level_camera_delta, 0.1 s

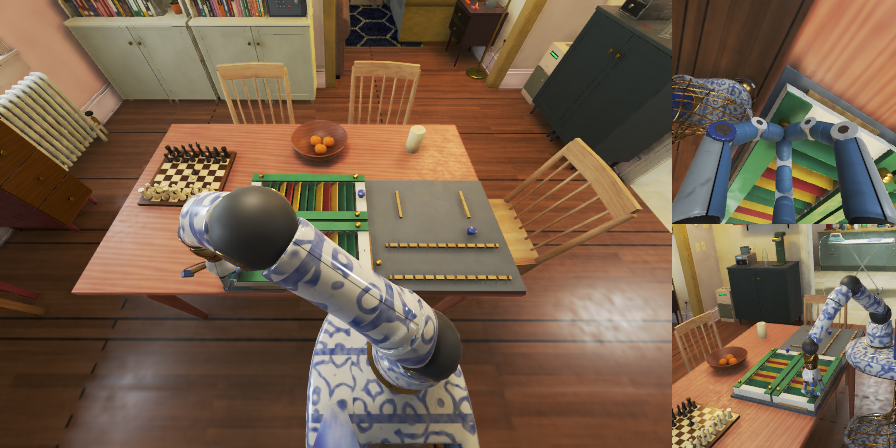R -303 702 268, -1 100 0, 0 0 100, 2, tips 0 -9 132, 8 4 133, -7 4 133. Base. Head 0 57. Camera 783, 0 84 54, 100 0 0

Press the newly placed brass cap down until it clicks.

R500506500500500500498t500504501i495498500m504498500 B500500500 E500500
